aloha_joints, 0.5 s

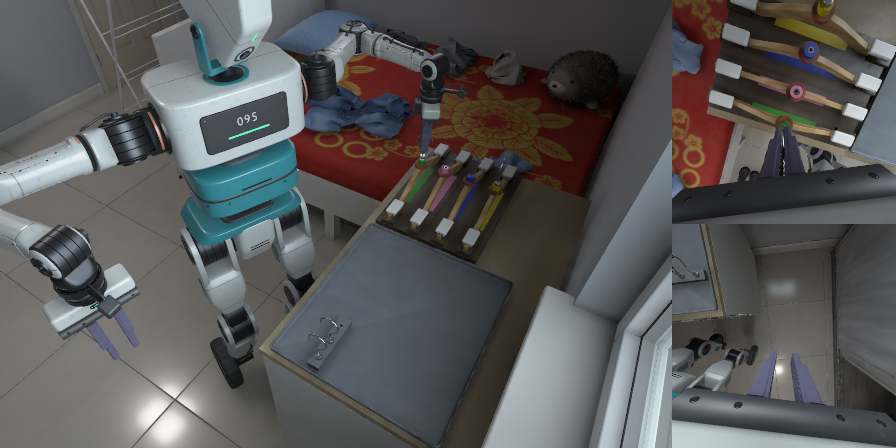R joints 116 77 -107 108 -82 96 -159, 398 -404 1029, 0 0 -100, 17 -99 0, 26. L joints 97 132 -96 124 86 -91 -138, 151 547 943, 0 0 -100, 78 -63 0, 3. Torso joints 396. Base. Camera 988 -308 1772, -60 38 -70, 55 84 -2
[1.684, 2.310, -1.677, 2.159, 1.495, -1.593, -2.400, 0.03, 2.022, 1.345, -1.869, 1.888, -1.430, 1.676, -2.778, 0.20, 0.396, 0.000, 0.000, 0.000]

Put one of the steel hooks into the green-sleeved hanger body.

[1.675, 2.311, -1.679, 2.161, 1.496, -1.581, -2.834, 0.40, 2.022, 1.346, -1.870, 1.888, -1.431, 1.675, -2.778, 0.20, 0.396, 0.000, 0.000, 0.000]
